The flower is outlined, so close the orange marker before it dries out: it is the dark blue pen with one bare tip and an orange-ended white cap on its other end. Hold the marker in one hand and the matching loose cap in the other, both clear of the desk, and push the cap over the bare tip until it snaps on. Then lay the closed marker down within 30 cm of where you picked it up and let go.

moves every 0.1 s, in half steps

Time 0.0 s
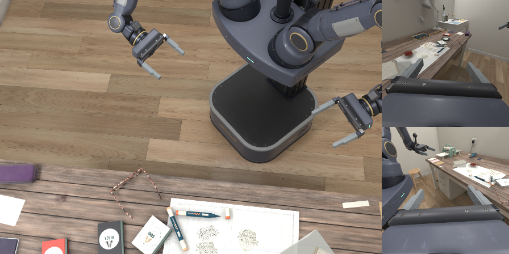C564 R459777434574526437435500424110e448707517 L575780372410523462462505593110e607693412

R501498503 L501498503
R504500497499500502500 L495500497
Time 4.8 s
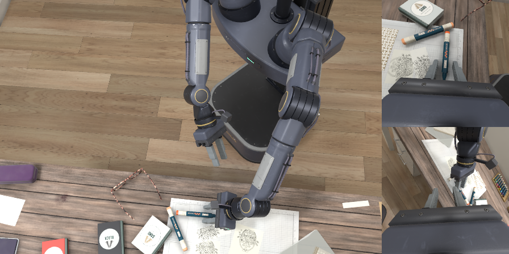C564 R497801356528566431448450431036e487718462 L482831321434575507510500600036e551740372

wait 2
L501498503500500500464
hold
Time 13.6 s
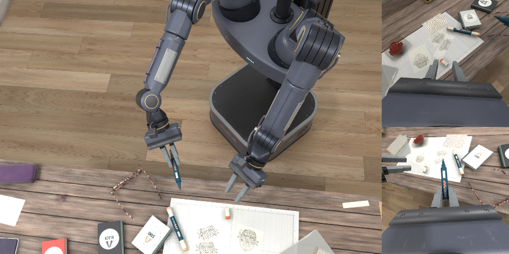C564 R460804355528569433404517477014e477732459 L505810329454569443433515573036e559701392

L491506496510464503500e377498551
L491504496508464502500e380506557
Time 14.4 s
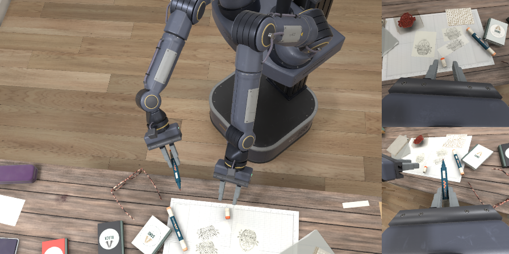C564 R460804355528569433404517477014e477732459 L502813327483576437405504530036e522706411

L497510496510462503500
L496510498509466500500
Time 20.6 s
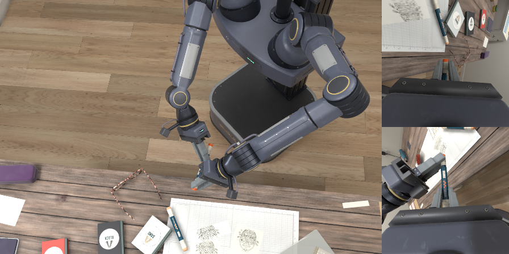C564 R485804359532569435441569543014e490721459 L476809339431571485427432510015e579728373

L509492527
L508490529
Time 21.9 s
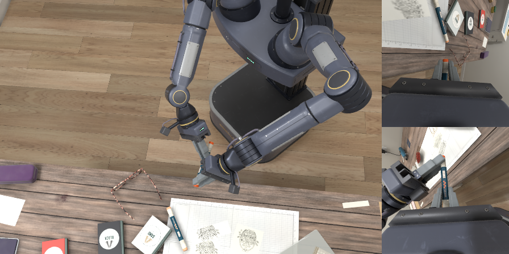C564 R486803360534569436441569543014e490720459 L477808341431570483428432510015e580724375

L494502495
L495502493
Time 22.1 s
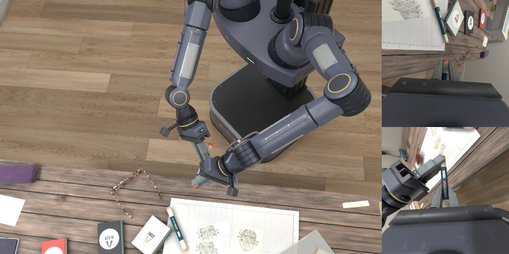C564 R485804359533569435442569543014e490721459 L477809340431571484428432510015e580727374

L498500495
hold
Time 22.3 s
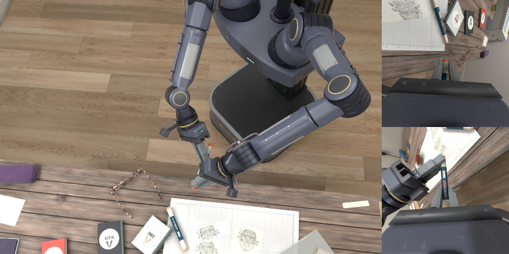C564 R485804358532569435442569543014e490721459 L476809339431571485428432510015e580728373

hold
hold
R500496504500500500521 L501498503
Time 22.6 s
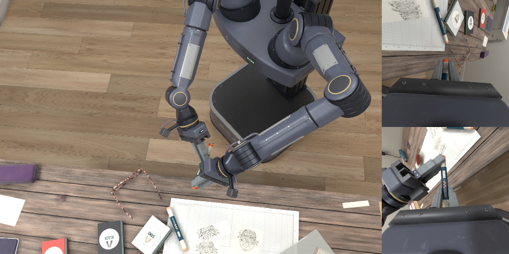C564 R485804358532569435442569543014e490721459 L476809339431571485428432510015e580728373

hold
R500498504 L500498504
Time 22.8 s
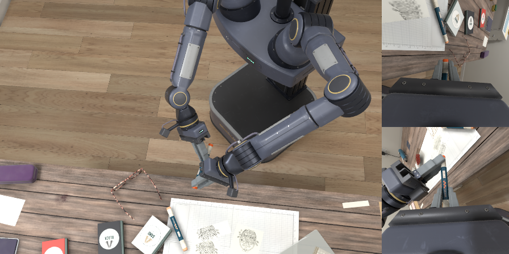C564 R485804358533569435442569544016e491721459 L476809339431571485428432510015e580728373

R500496504
R497490510
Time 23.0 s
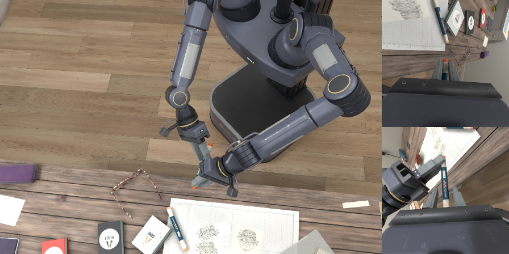C564 R485803359532569435442569544035e490721459 L476809340431571485428432510015e580727373

R493482519
R488468534
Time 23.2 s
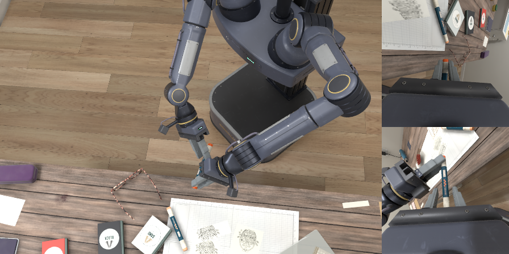C564 R484801361532569435442569544035e490719460 L476809339431571485428432510015e580727373

R482452549e499450533
R480442564 L500498500496504500500
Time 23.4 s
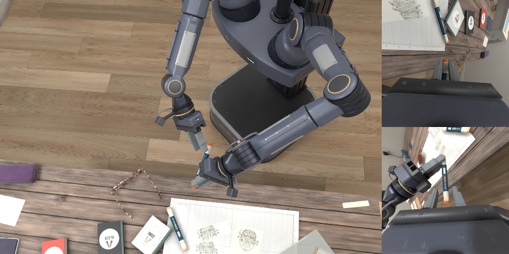C564 R482796367532569435442569544035e490714464 L476809340431571485428432510015e580727373

R483442572500500500515 L499500497494510499500
R487446572 L495502493490518497500
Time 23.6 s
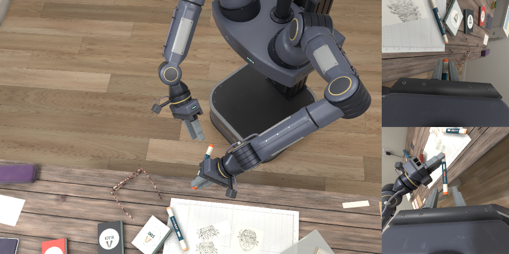C564 R480790374532568435442569543035e489706470 L476809339431571486428433516015e580729373

R491454564 L490504488484524497500
R494468548 L489504486479528497500
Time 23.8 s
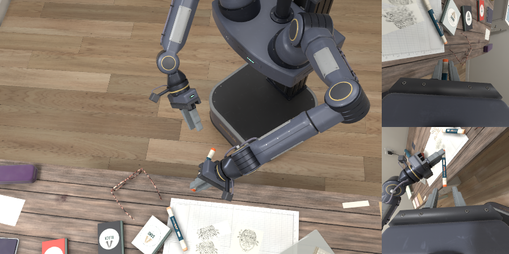C564 R479785380532569435442569544039e489701475 L475810337431571488429435527015e581733371

R498478532 L489506486479530497500
R499490515 L489506486480530495500
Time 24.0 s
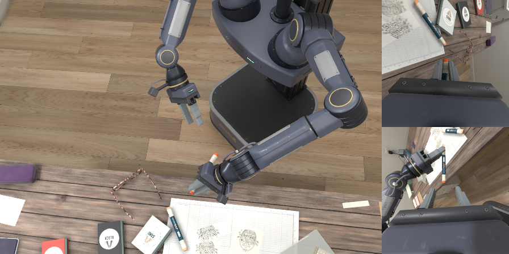C564 R479784383532569435442569543050e489698478 L474811335430571491432439540015e581738370

L489506486480530495500
L487504485478532496500
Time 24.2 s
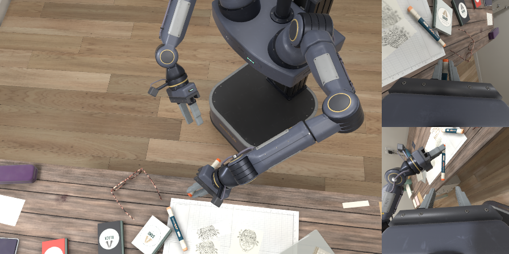C564 R478784383532569435442569544050e489698479 L472812333431572493436444552015e581743369

R501498503 L489504486479530497500
L489506486479530497500
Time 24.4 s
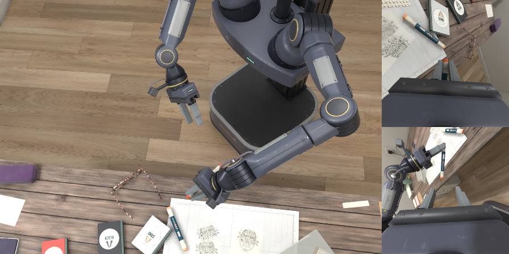C564 R478784383532569435442569544050e489698479 L472812332431573495440448561015e579746368

L487506485478532496500
L489506486478532494500
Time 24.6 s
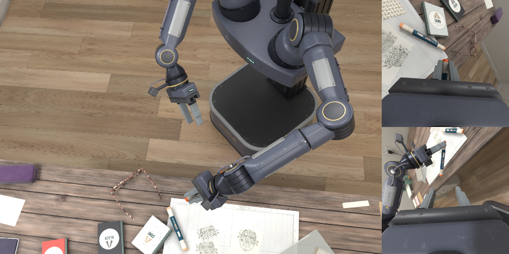C564 R478784383532569435442569544050e489698479 L470813330432574498449456574015e577750367

L489508486478532494500
L491510487479530497500
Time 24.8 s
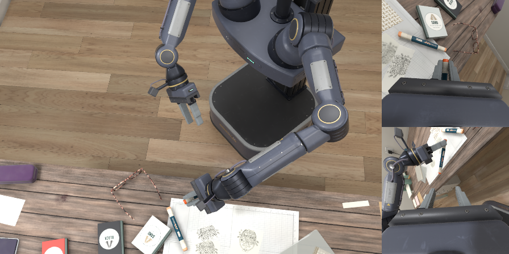C564 R478784383532569435442569544050e489698479 L469815328434575500458463583015e575753367

L491512487479530497500
L493512488478530494500
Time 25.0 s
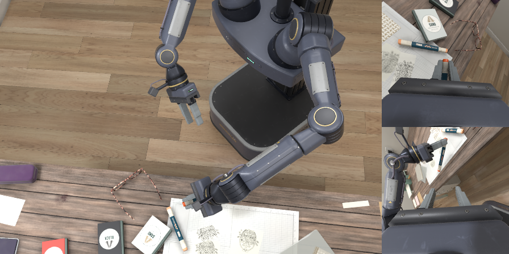C564 R478784383532569435442569544050e489698479 L468816326435576501464468588015e572756367

L492514489478532494500
L494516490479532497500
